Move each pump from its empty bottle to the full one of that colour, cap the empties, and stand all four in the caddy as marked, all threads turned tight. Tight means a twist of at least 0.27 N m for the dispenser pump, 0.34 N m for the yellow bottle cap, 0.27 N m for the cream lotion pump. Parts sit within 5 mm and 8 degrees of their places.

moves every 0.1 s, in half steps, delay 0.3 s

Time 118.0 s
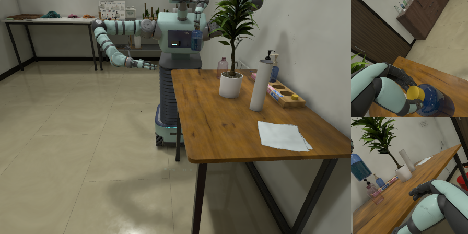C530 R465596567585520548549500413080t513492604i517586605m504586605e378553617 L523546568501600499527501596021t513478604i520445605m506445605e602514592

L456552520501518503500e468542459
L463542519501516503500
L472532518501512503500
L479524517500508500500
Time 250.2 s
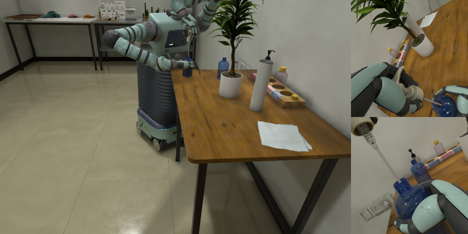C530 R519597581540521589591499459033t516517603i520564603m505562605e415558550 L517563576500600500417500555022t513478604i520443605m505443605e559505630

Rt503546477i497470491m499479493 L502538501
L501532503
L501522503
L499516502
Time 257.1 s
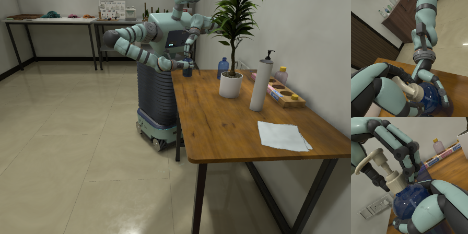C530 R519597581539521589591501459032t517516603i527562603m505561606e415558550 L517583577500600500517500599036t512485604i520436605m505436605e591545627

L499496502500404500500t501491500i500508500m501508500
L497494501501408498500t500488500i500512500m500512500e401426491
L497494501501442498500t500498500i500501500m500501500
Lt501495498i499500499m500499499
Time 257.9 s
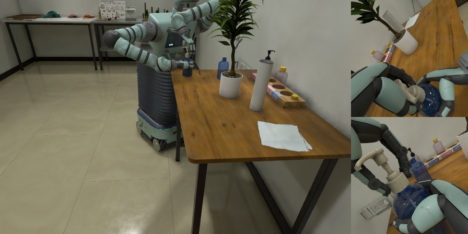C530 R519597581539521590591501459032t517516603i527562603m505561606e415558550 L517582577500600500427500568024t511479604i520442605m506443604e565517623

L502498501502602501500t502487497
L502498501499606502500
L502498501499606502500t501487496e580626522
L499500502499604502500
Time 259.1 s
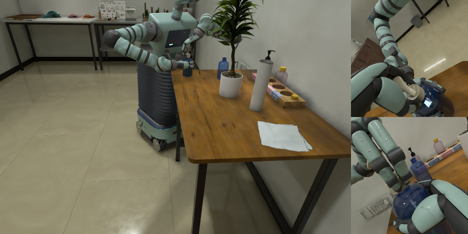C530 R519597582539521590592501460032t517516602i527561603m505561606e415558550 L517582576500600500597500523021t511477604i520442605m506444605e589564626

L499498502500558500500t500497500i500502500m500502500
Lt500501500i500499500m500499500
Lt500501500
Lt501502500i500498500m500498500
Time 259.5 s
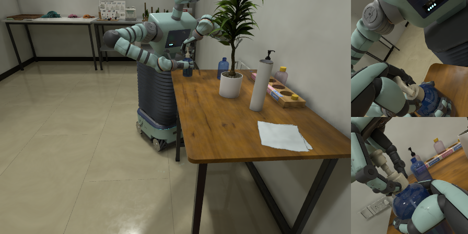C530 R519597582539521590592501460032t517517602i527562603m505561606e415558550 L517583576499600500591501458022t511477604i520442605m506443605e578561619

Lt501502500i500498500m500498500
Lt501505500i500496500m500495500
Lt501505500i500497500m500495500
hold
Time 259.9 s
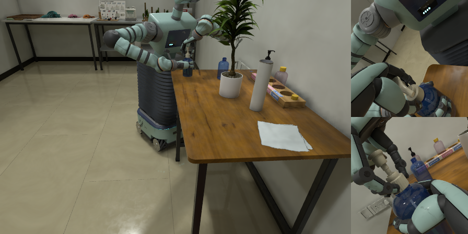C530 R519597582539521590592501460032t517517602i527562603m505561606e415558550 L517582576500600500591500458027t511479604i520439606m505441605e578561619

Lm500499500
L501498503500494500500
L501498503500482500500t501501501
L502498501500448500500e529522519
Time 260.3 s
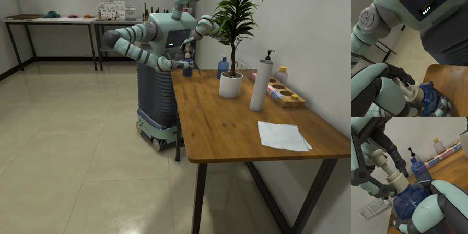C530 R519597581539521590592501460032t517516602i527561603m505561606e415558550 L517582576500600500591500458035t512484604i520436606m505436605e578561619

L502498501500414500500
L502498501500400500500
L501498503500398500500e551498534
L501498503497398501500
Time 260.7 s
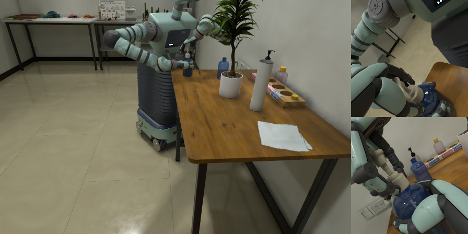C530 R519597581539521590592501460032t517516602i527561603m505561606e415558550 L517583576500600500600500496036t513485605i520436606m505436605e585564623

L500498500497398501500
L499496502499398502500t500500499e510446507
L498496504499398502500
L499496502500398500500
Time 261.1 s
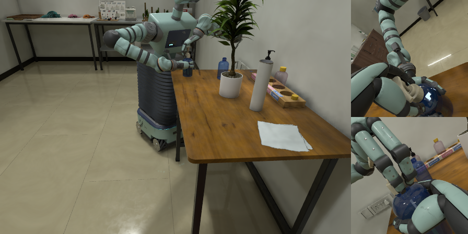C530 R519597581539521590592501460032t517516602i527561603m505561606e415558550 L517583576501600500573499568036t513485605i520436606m505436605e594558629

L500496500500398500500
L500496500500398500500
L499498502500398500500t500498501i500503500m500503500
L501498503501398498500t500492501i500509500m500508500
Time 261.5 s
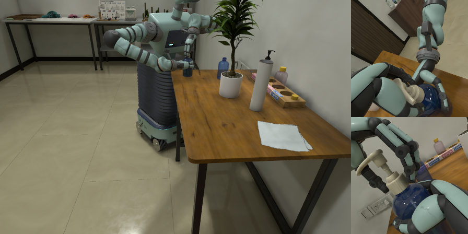C530 R519597581539520590592501460032t517517602i527561603m505561606e415558550 L517583576500600500504500600036t513485604i520436606m505436605e588540626

Rt504547477i489471491 L501496503501404498500t500497501i500512500m500512500e397422491
L502494501499440497500t500499500i500500499m500499500
L502496501501478498500t501495498i500499499m500498499
L501496503t502488497i499501499m500500498
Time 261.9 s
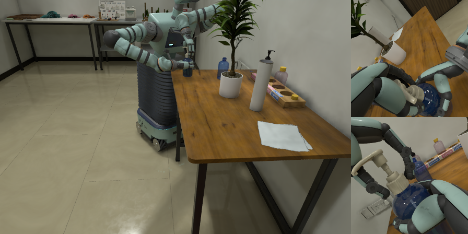C530 R519597581539520590592501460032t517516602i527561603m505561606e415558550 L517583577500600500434500575025t512481605i520444606m505444605e567519623

L499498502500508500500t502487496i499504499m500504498
L499498502500546500500t501486497i499506499m500506499
R499502502e504508500 L499498502502586501500i499507498e598584500
Re500508500 L504498502502602501500
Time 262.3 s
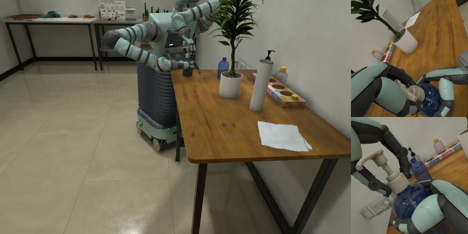C530 R519597581539520590592501460032t518516602i527562603m505561606e415558550 L517583576500600500428500570023t513479604i520443605m505443604e565517623

L504498502499606502500i500508498m500505498
L502498501499606502500t501487496
L500498500499606502500
L501498503499606502500
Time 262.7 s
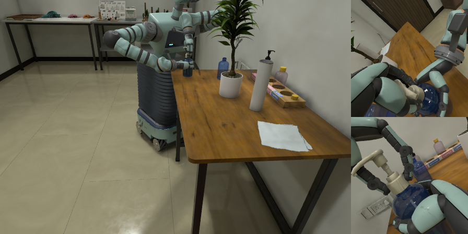C530 R519597581539520590592501460032t518516602i527561603m505561606e415558550 L517583577500600501492499600022t513478604i520443605m506444604e586537625

L501498503499606502500
L502498501500604500500e495568498
L502498501500604500500
L500498500499606502500
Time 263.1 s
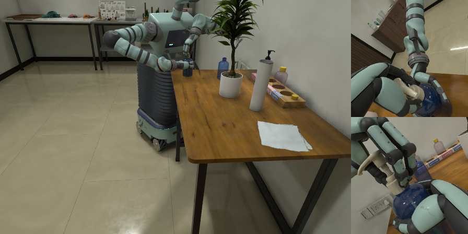C530 R519597581539521590592500460032t518516602i527561603m505561606e415558550 L517583577500600500567499574022t513478604i521443605m506444604e594557629

L500498500499606502500
L501498503500604500500
L501498503498598499500t500491498i499506499m500504499
L499498502500558500500t500497500i500502500m500502500
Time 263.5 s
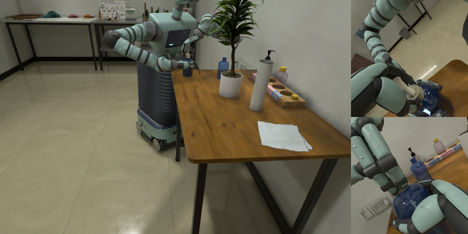C530 R519597581539521590592501460032t518516602i527562603m504561606e415558550 L517583576500600500600500502022t513477604i521443605m506443604e587564624

Lt501501500i500500499m500500499
L503498503498494499500t501501500i500499500m500499500
L503498503498482499500t500502500i500498500m500498500
L501498503501452498500t500502500i500498500m500498500
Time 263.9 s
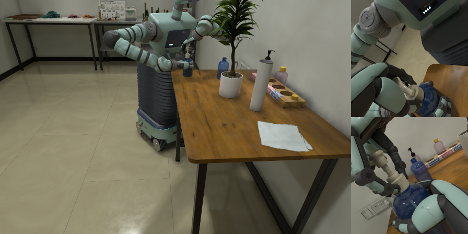C530 R519597581539521590592501460032t518516602i527562603m504561606e415558550 L517583576500600500591501458024t512478604i521442605m506442605e578561619

L499498502500420500500t500504500i500497500m500497500e546522529
L501498503499406502500i500497500
L501496503499404502500
L501496503499404502500e540484529
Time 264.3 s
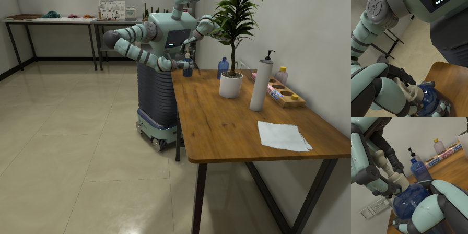C530 R519597581539521590592501460032t518516602i527562603m504561606e415558550 L517583576501600500600499493029t513481604i521439605m506439605e585563623

L499496502499404502500
L499496502499406502500e515456511
L499498502500406500500
L499498502500406500500
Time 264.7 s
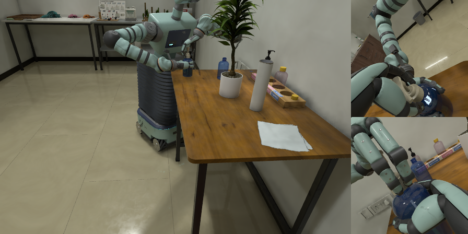C530 R519597581539521590592500460032t518516602i527562603m504561606e415558550 L517583576501600500579499562033t512483604i521437605m506438605e594559629

L499496502499406502500e466426483
L499496502499404502500t501500500
L499496502498412499500
L499496502498446499500
